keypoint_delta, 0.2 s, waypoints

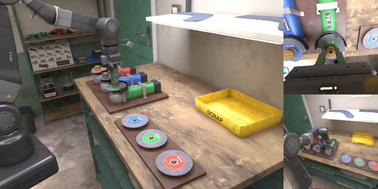R -144 345 934, 0 100 0, 44 0 -90, 30. Base. Camera 474, -3 42 91, 100 7 0

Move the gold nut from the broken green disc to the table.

R500489500513499473487499526 B500500500
